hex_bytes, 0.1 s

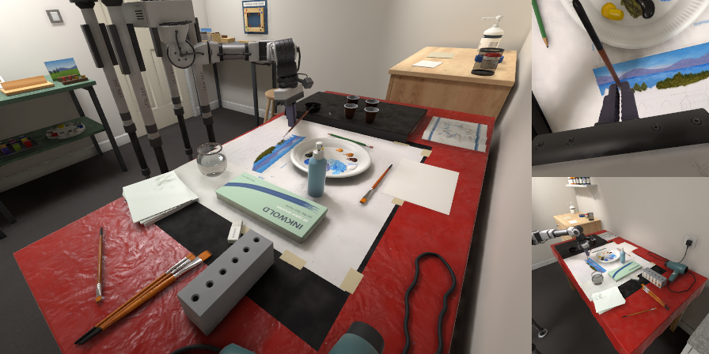R 76 345 833, 11 99 -10, -58 -1 -82, 5. Base. Camera 417, -2 56 83, 100 4 0

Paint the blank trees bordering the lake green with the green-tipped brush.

802805804800800800FFF800800800
